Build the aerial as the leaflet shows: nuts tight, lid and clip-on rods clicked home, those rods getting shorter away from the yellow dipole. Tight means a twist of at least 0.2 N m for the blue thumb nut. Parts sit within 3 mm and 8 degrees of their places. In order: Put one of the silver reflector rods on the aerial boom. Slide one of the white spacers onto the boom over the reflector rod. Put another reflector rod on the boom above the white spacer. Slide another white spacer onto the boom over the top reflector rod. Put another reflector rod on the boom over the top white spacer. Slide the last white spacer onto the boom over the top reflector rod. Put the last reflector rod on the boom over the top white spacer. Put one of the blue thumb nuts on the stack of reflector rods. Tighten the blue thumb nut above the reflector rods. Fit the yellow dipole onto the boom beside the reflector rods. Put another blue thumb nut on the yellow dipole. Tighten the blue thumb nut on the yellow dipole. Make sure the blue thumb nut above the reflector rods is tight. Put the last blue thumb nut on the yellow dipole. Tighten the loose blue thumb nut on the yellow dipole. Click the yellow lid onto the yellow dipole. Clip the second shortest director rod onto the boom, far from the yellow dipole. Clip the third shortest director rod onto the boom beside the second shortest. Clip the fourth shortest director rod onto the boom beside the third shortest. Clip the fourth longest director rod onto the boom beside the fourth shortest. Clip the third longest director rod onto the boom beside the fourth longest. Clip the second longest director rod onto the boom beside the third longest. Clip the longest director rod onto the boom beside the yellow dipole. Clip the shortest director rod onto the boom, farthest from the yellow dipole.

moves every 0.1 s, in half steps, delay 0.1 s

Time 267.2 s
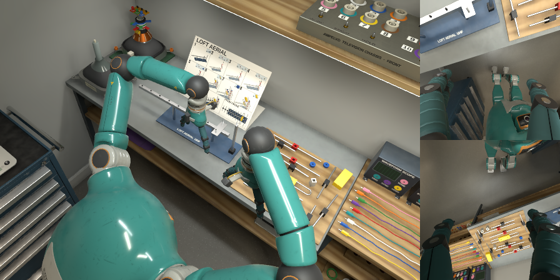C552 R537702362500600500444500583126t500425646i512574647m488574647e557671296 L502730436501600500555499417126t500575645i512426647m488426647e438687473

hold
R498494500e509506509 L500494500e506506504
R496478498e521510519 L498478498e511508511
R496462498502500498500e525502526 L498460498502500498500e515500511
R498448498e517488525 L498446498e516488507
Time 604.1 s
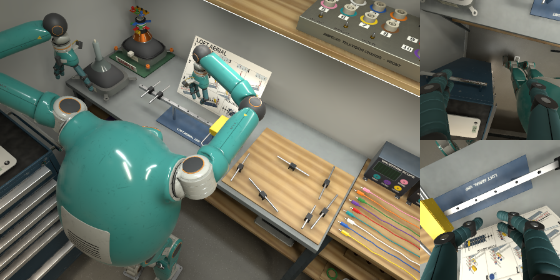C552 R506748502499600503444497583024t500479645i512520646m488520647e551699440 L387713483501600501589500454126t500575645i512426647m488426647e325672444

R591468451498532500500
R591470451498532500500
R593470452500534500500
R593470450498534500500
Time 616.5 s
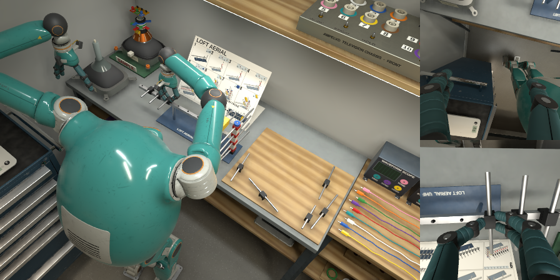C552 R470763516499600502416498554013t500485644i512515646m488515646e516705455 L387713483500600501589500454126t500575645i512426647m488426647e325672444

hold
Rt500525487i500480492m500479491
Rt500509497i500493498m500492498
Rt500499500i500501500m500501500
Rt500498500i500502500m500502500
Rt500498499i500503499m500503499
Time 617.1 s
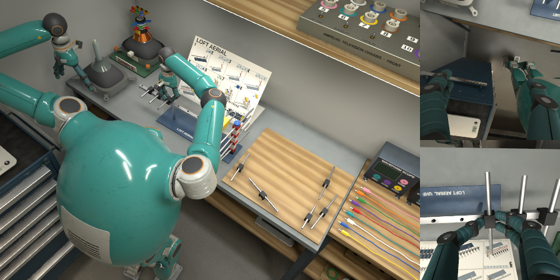C552 R470762516499600503416498554017t500482645i512517646m488516647e516705455 L387712483501600501589500454126t500575645i512426647m488426647e325672444

hold
hold
hold
R498500500t500499501i500501501m500502501
R498488500t500498501m500502500
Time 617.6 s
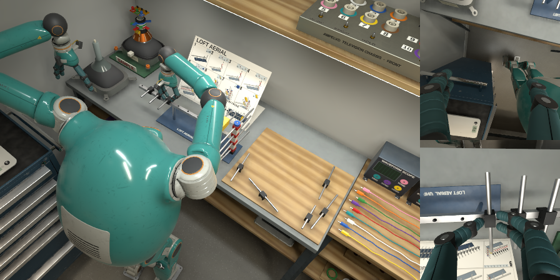C552 R470762516499600502416498554021t500481644i512519646m488519646e516705455 L387713483500600501589500454126t500575645i512426647m488426647e325672444

R500472500i500501501
R502468500m500501500
R500474500
R500486500
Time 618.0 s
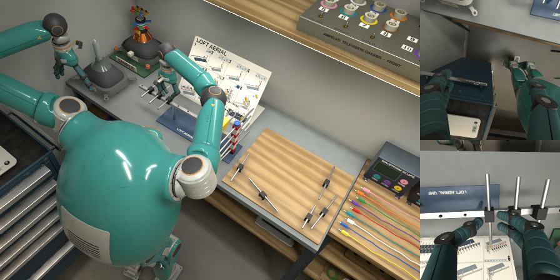C552 R470756516499600502416498554024t500479645i512520647m488520646e516702455 L387713483500600501589500454126t500575645i512426647m488426647e325672444

R500494500
hold
hold
R517496485
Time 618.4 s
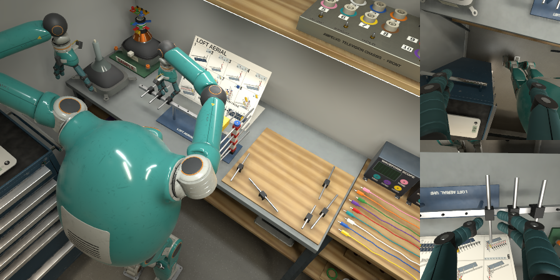C552 R470755516499600502416498554024t500479645i512520647m488521647e516701455 L387713483500600501589500454126t500575645i512426647m488426647e325672444

R538490468
R559484449498498500500e586492477
R572480436e598488468
R578478431
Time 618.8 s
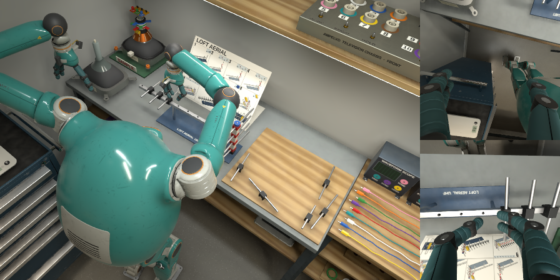C552 R479752507499600502416498554024t500479645i512520647m488521647e527701452 L387713483501600501589500454126t500575645i512426647m488426647e325672444

R578480429
R578478429
R578478429
R580476429498498500500
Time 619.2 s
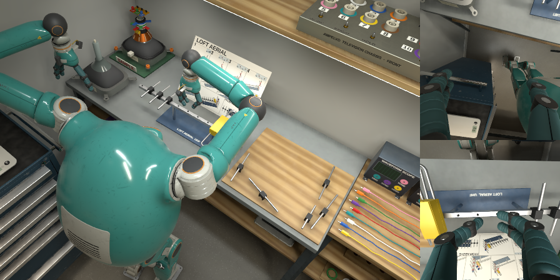C552 R496747492499600502415498553024t500479645i512520647m488521647e549699442 L387713483501600501589500454126t500575645i512426647m488426647e325672444

R580478429e574484430
R578478431
R578478431
R580480429498498500500
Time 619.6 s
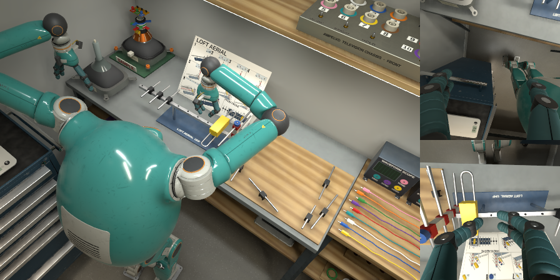C552 R514743476499600502415498553024t500479645i512520647m488521647e565697426 L387713483501600501589500454126t500575645i512426647m488426647e325672444

R580484429
R580490429
R580494429496500498500
R578496431
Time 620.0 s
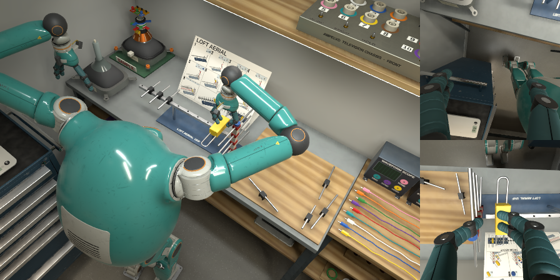C552 R531740461499600501415499552024t500479645i512520647m488521647e577695406 L387713483501600501589500454126t500575645i512426647m488426647e325672444

R574500434e522480401
R563510446500498500500
R547522457
R534544470
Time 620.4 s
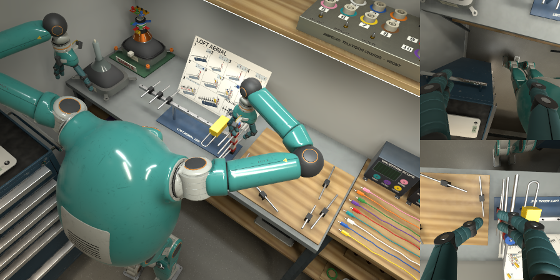C552 R546741447500600501414499551024t500479645i512520647m488521647e583692385 L387713483501600501589500454126t500575645i512426647m488426647e325672444

R523566481
R511590491
R502602498
R500600500
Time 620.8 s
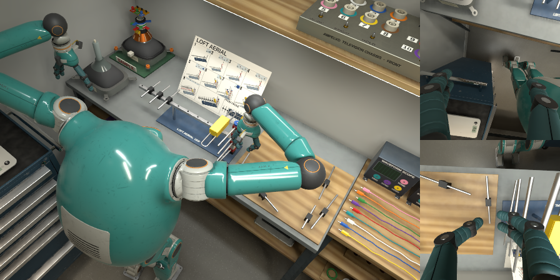C552 R550757444500600500414500551024t500479645i512520647m488521647e584695377 L387713483500600501589500454126t500575645i512426647m488426647e325672444

R500590500
R500570500
R500548500
R500524500
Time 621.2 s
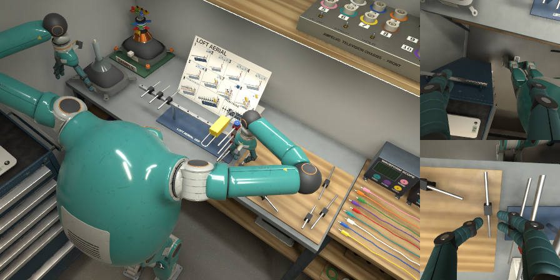C552 R550774444500600500414500551024t500479645i512520647m488521647e584704378 L387713483500600501589500454126t500575645i512426647m488426647e325672444

hold
hold
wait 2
R502514496
R502528492
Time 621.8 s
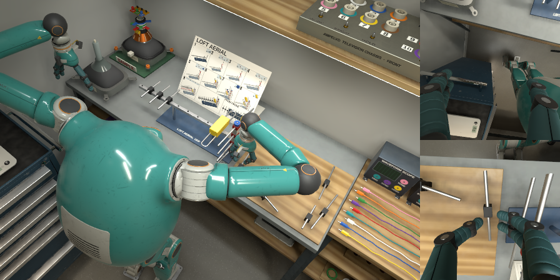C552 R550776444500600500414500551024t500479645i512520647m488521647e584706378 L387713483500600501589500454126t500575645i512426647m488426647e325672444

R502532494e498508504
R500530496
R500530498
R500526500
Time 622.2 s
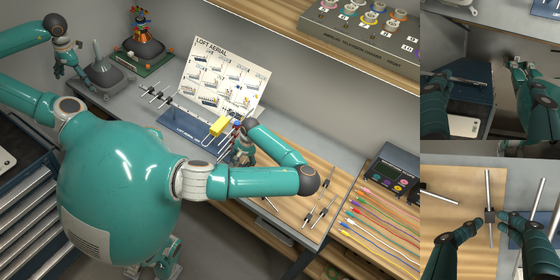C552 R550782443500600500414500551024t500479645i512520647m488521647e584708378 L387713483500600501589500454126t500575645i512426647m488426647e325672444

R500514500
R500504500
hold
hold
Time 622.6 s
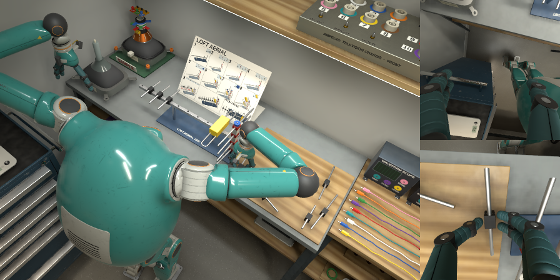C552 R550786442500600500414500551024t500479645i512520647m488521647e584710378 L387713483500600501589500454126t500575645i512426647m488426647e325672444

Rt500504500i500495500m500495500
hold
Ri500495500m500495500
Rt500499500i500495500m500495500
Rt500502499i500498499m500498499
Rt500508497i500495498m500495498
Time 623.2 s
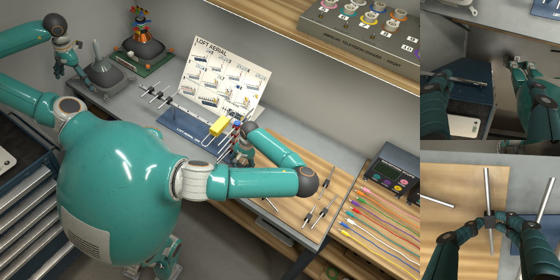C552 R550786442500600500414500551018t500481645i512516647m488517647e584710378 L387713483500600501589500454126t500575645i512426647m488426647e325672444

Rt500514495i500493497m500493497
Ri500492497m500492497
R500492500i500491497m500491497
R500474500
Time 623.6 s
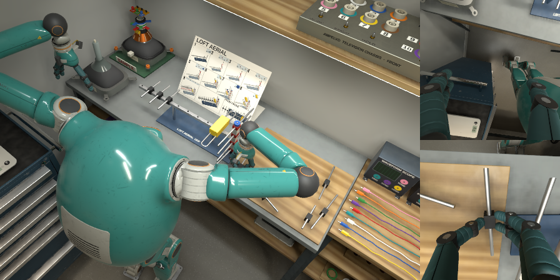C552 R550786442500600500414500551015t500483645i512515647m488516646e584710378 L387713483500600501589500454126t500575645i512426647m488426647e325672444

R500448500
R500426502
R500410500498500500500
R500400500
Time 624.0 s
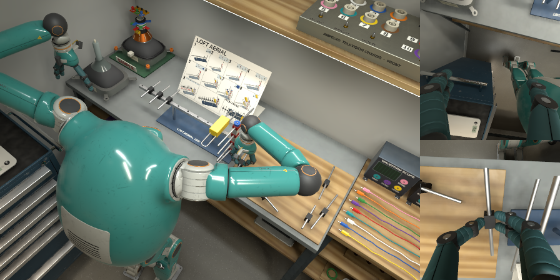C552 R550776443500600501414500551015t500483645i512515647m488516646e584704377 L387713483500600501589500454126t500575645i512426647m488426647e325672444

R502400500
R500408500
R500424500
R500446500
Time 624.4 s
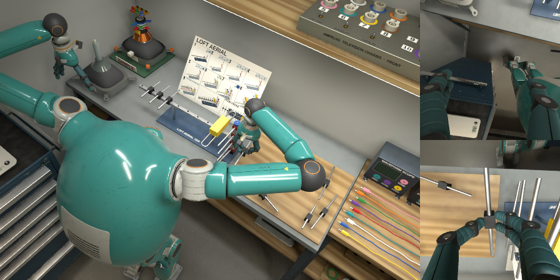C552 R550755442500600500414500551015t500483645i512515647m488516646e584696376 L387713483500600501589500454126t500575645i512426647m488426647e325672444

R500468500
R500486502
hold
hold
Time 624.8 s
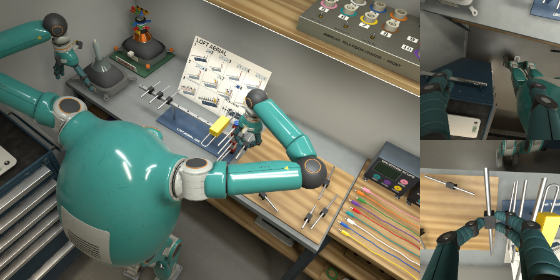C552 R550746442500600500414500551015t500483645i512515647m488516646e583693376 L387713483500600501589500454126t500575645i512426647m488426647e325672444

hold
R491482509
R479462521e498488530
R466448532
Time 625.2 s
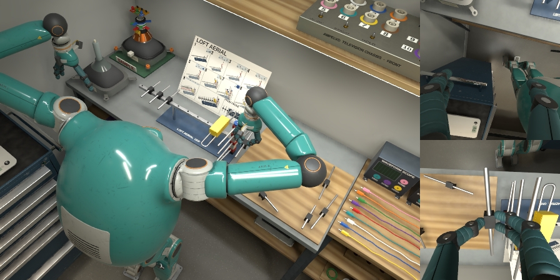C552 R549744444500600500414500551015t500483645i512515647m488516646e583693377 L387713483500600501589500454126t500575645i512426647m488426647e325672444

R455444543500502500500
R442454557
R432472564
R428492568500502502500
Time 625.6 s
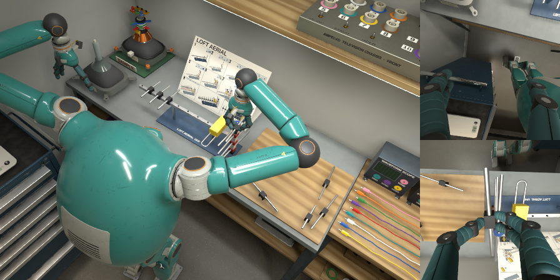C552 R538733454500600500415500552015t500483645i512515647m488516646e581691392 L387713483500600501589500454126t500575645i512426647m488426647e325672444

R426506570
R426518570502502500500
R428524570502502500500e453508585
R426526572
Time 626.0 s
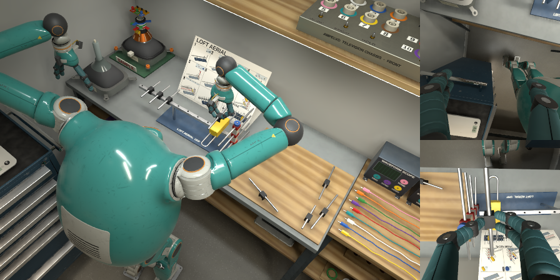C552 R522735470499600500415500553015t500483645i512515647m488516646e573693414 L387713483500600501589500454126t500575645i512426647m488426647e325672444

R428526572502502502500
R428528570
R428526570
R426524570502502500500
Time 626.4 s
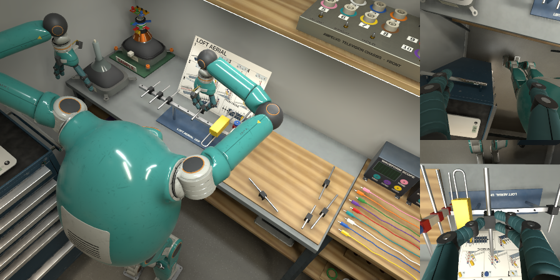C552 R506741485498600500416499554015t500483645i512515647m488516646e561696431 L387713483500600501589500454126t500575645i512426647m488426647e325672444

R426526570
R426528570502502500500
R428526570
R434524562502502502500e419502539
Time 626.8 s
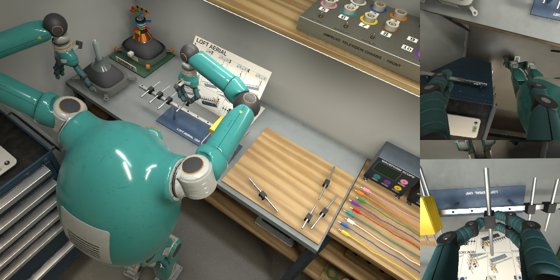C552 R490747501499600500417499556015t500483645i512515647m488516646e544698445 L387713483500600501589500454126t500575645i512426647m488426647e325672444

R445520553
R460516540
R474514525
R489508511
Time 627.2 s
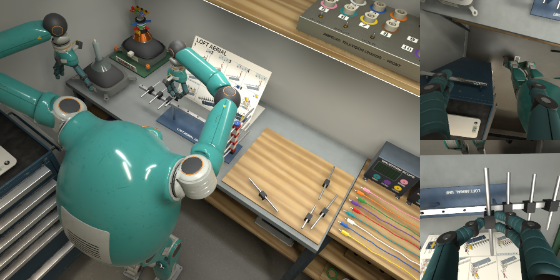C552 R479751511498600501417498556015t500483645i512515647m488516646e528699452 L387713483500600501589500454126t500575645i512426647m488426647e325672444

R498502504
R500500500
hold
R502502498
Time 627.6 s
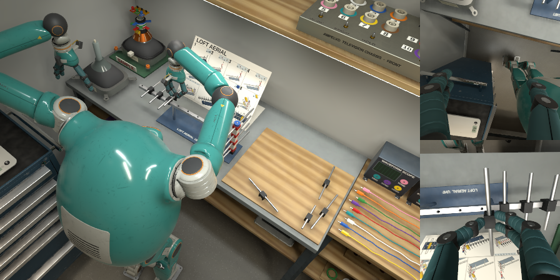C552 R478752512498600501417497556015t500483645i512515647m488516646e525700453 L387713483500600501589500454126t500575645i512426647m488426647e325672444

R507514490
R511526483
R511532481500502498500
R511532485
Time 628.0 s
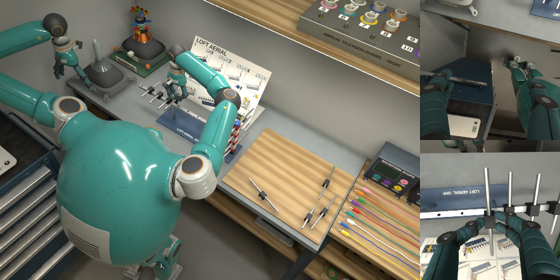C552 R480755510498600501417497556015t500483645i512515647m488516646e528702452 L387713483500600501589500454126t500575645i512426647m488426647e325672444

R504528492
R502522498
R500518500
R500516500
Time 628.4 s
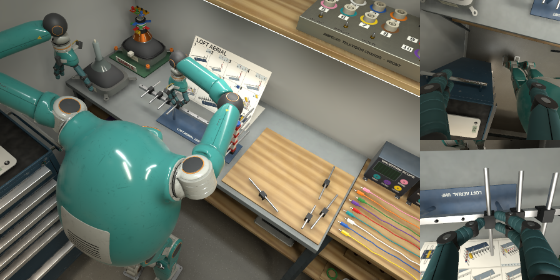C552 R481761508499600501418498557015t500483645i512515647m488516646e531705451 L387713483500600501589500454126t500575645i512426647m488426647e325672444

R500510500
hold
hold
Rt500515494i500487495m500488495
R500508498t500525487i500479490m500480491
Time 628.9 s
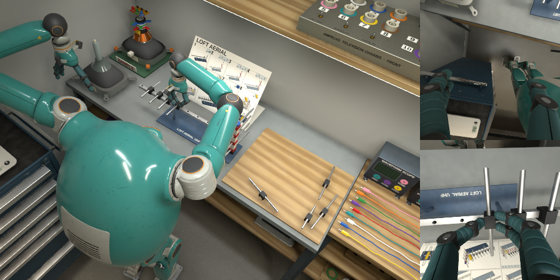C552 R481762508498600501418498557015t500483645i512515646m488516646e531706451 L387713483500600501589500454126t500575645i512426647m488426647e325672444

R500514498t500532481i500473486m500474487
R500520500t500532481
R500526500
R500530500
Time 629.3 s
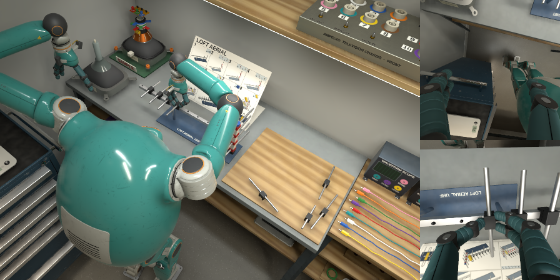C552 R481763508498600502418498557013t500484644i512514646m488515645e531706451 L387713483500600501589500454126t500575645i512426647m488426647e325672444

R500530500i500474488m500474488
R500528500
R500518500
R500508500
R500500500
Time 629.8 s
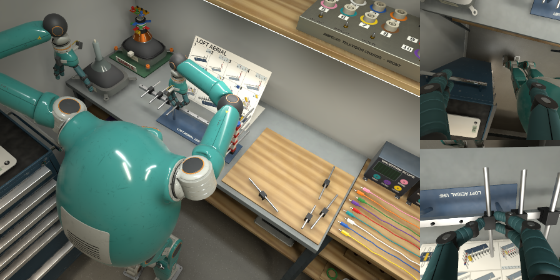C552 R481763508498600502418497557013t500484644i512514645m488514645e531707451 L387713483500600501589500454126t500575645i512426647m488426647e325672444

R500492500
R500492500
hold
hold
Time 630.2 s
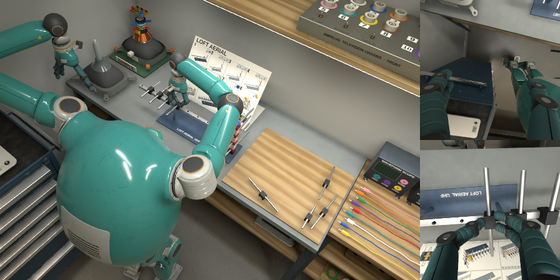C552 R481762508498600501418498557014t500484644i512514646m488515646e531707451 L387713483500600501589500454126t500575645i512426647m488426647e325672444

hold
Rt500525487i500480491m500480491
Rt500509497i500493498m500493498
Rt500499500i500501500m500501500
Rt500498500i500502500m500502500
Ri500502499m500502499
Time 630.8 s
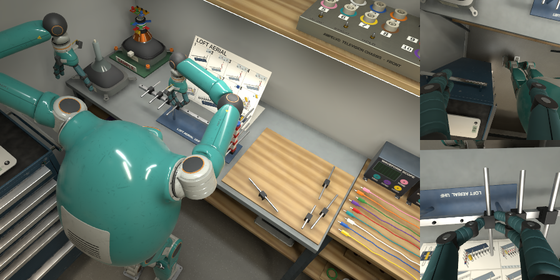C552 R481762508498600501418498557016t500483645i512515646m488516646e531706451 L387712483501600501589500454126t500575645i512426647m488426647e325672444

hold
R500500498
R500488498
R500474500e502480500
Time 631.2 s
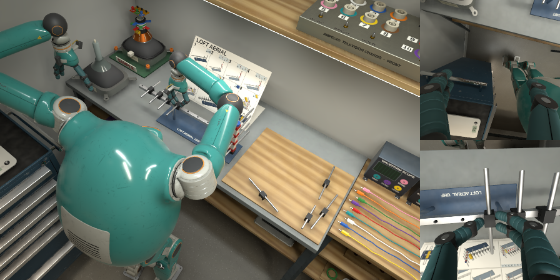C552 R481761508498600501418498557019t500481644i512517646m488517646e531706451 L387713483500600501589500454126t500575645i512426647m488426647e325672444

R500470500t500499501i500502501m500502501
R500474500t500498501i500503501
R500486500m500503501
hold
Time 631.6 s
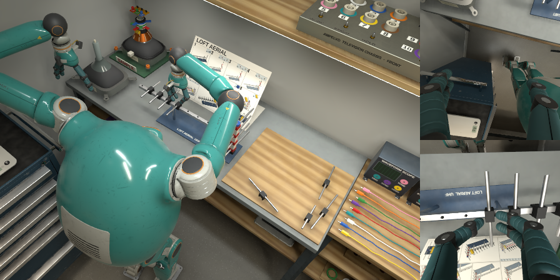C552 R481756508498600501418498557021t500480645i512518646m488519646e531702451 L387713483500600501589500454126t500575645i512426647m488426647e325672444

Rt500499500
hold
R502500498500498500500t500499500
R515494483500494500500
R532488466500488500500
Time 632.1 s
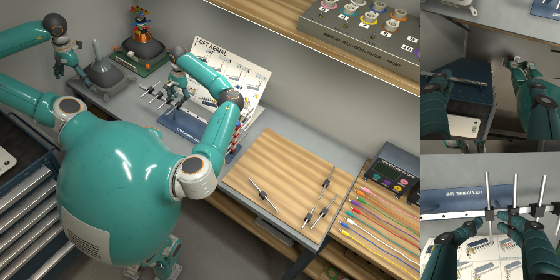C552 R481755508498600501417498556024t500479645i512520646m488520646e531702451 L387713483500600501589500454126t500575645i512426647m488426647e325672444

R553482447500480500500
R566476432500476500500
R571474424500474500500e587486445
R571474424500472500500e582482441
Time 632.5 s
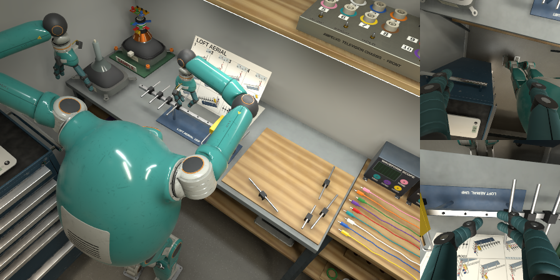C552 R492751497498600502411498545024t500479645i512520646m488520646e545701444 L387713483501600501589500454126t500575645i512426647m488426647e325672444

R573474424498472500500
R573474424498472500500
R571474424498472498500
R573474424500472498500
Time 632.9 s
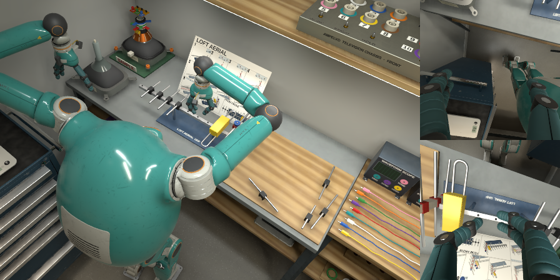C552 R507745480498600502403498525024t500479645i512520646m488520646e563698430 L387713483501600501589500454126t500575645i512426647m488426647e325672444

R573474424500472500500
R573478424498472500500
R573488422498472498500
R573494422498472498500e538484396
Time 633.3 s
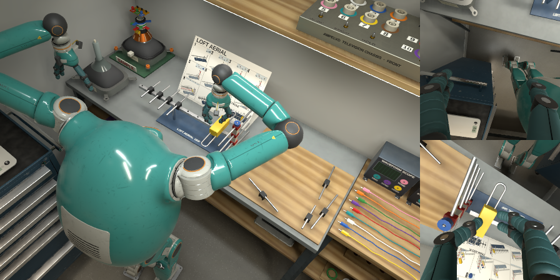C552 R523740463499600502400499504024t500479645i512520646m488520646e575695411 L387713483501600501589500454126t500575645i512426647m488426647e325672444

R573498422498472500500e531482390
R573500424500474500500e523482383
R568516428498474500500e513484391
R564532434498476498500
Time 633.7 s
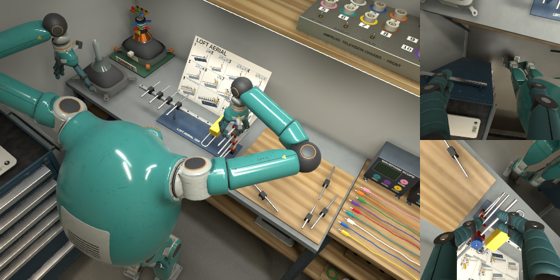C552 R539740446499600501401499483024t500479645i512520646m488520646e583692386 L387713483501600501589500454126t500575645i512426647m488426647e325672444

R560550437500478498500
R558564439500478500500
R556572441500478500500
R556572443500478498500
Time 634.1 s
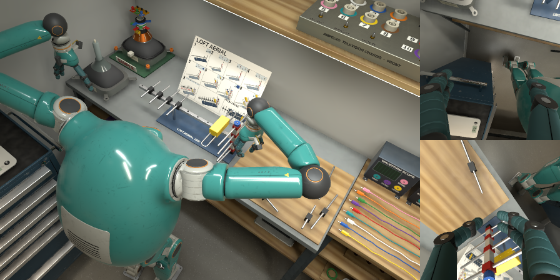C552 R552750432499600500406499467024t500479645i512520646m488520646e582689364 L387713483501600501589500454126t500575645i512426647m488426647e325672444

R556572441500478498500
R554570441500480498500
R551566445500480498500
R547558451500482498500
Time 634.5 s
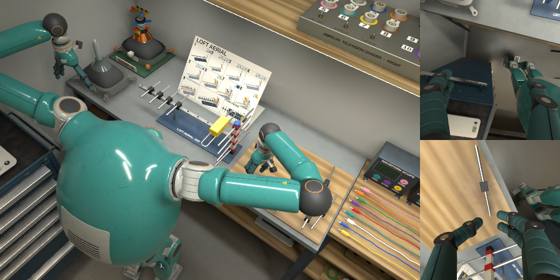C552 R564765420500600500412500452024t500479645i512520646m488520646e578684350 L387713483501600501589500454126t500575645i512426647m488426647e325672444

R536546462500486500500
R526532473500490500500
R513516487
hold
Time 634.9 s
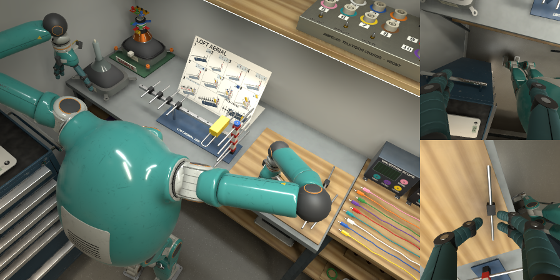C552 R572776411500600500418500443024t500479645i512520646m488520646e576681346 L387713483500600501589500454126t500575645i512426647m488426647e325672444

hold
hold
hold
R496514500
R494528498
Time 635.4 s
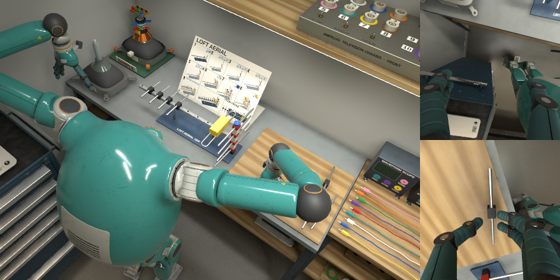C552 R572776411500600500418500442024t500479645i512520646m488520646e575681346 L387713483500600501589500454126t500575645i512426647m488426647e325672444

R494532498
R496530498
R498530498
R500526500
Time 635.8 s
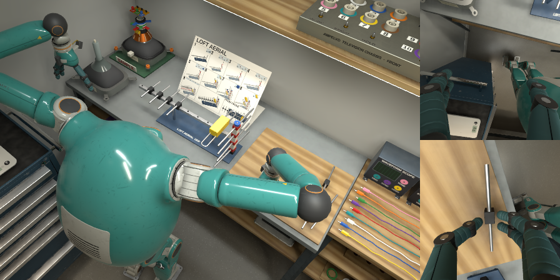C552 R571783410500600500418500442024t500479645i512520646m488520646e577685347 L387713483500600501589500454126t500575645i512426647m488426647e325672444

R500514500
hold
hold
Rt500504500i500496500m500496500
Ri500495500m500495500
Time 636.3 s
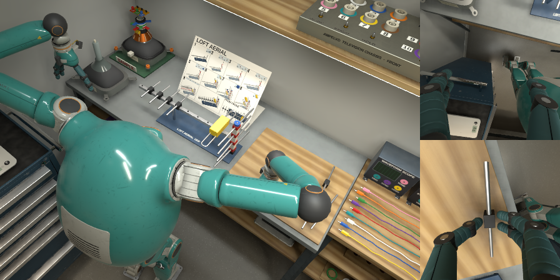C552 R571786410500600500418500442024t500479645i512520646m488520646e578687348 L387713483500600501589500454126t500575645i512426647m488426647e325672444

Rt500504500
Rt500504500i500495500m500495500
Rt500501500i500499500m500499500
Rt500506498i500496499m500496499
Rt500510496i500493497m500493497
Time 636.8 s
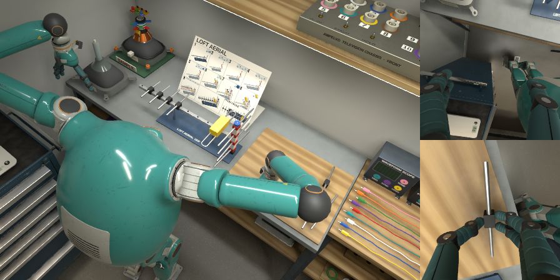C552 R571786410500600500418500442018t500482646i512516647m488516647e578687348 L387713483500600501589500454126t500575645i512426647m488426647e325672444

Rt500513494i500490496m500490496
Rt500512495
R500490500t500513495i500490496m500490496
R500476500
